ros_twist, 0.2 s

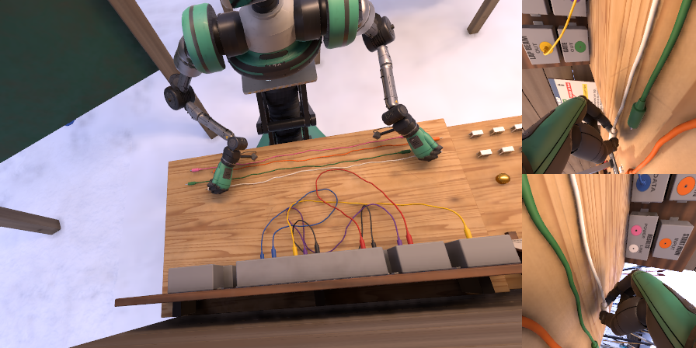R 380 -322 25, 2 -80 -61, 100 3 0, 0, tips 15 36 124, 17 59 126, 7 44 69, -10 40 61, -20 39 55. L 363 514 22, -1 77 -63, -100 -2 0, 1, tips 15 -35 124, 16 -58 125, 7 -44 67, -10 -40 59, -21 -39 54. Base. Camera 750 26 1021, -37 -14 -92, 8 98 -18

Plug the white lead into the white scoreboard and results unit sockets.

right_twist: {linear: {x: -0.002, y: 0.019, z: 0.080}, angular: {x: 0.00, y: 0.00, z: 0.00}}
right_gripper: {position: 0.000}
right_thumb: {thumb_x: 0.000, thumb_y: 0.000, thumb_z: 0.000}
right_index: {index_x: 0.000, index_y: 0.000, index_z: 0.000}
right_middle: {middle_x: 0.000, middle_y: 0.000, middle_z: -0.009}
right_ring: {ring_x: 0.000, ring_y: -0.001, ring_z: -0.009}
right_little: {little_x: -0.004, little_y: 0.000, little_z: -0.005}
left_twist: {linear: {x: 0.003, y: -0.020, z: 0.084}, angular: {x: 0.00, y: 0.00, z: 0.00}}
left_gripper: {position: 0.000}
left_thumb: {thumb_x: -0.002, thumb_y: 0.036, thumb_z: 0.015}
left_index: {index_x: -0.005, index_y: -0.036, index_z: 0.019}
left_middle: {middle_x: 0.000, middle_y: 0.000, middle_z: -0.006}
left_ring: {ring_x: 0.000, ring_y: 0.000, ring_z: 0.000}
left_little: {little_x: -0.001, little_y: -0.004, little_z: -0.008}
cmd_vel: {linear: {x: 0.000, y: 0.000}, angular: {z: 0.00}}
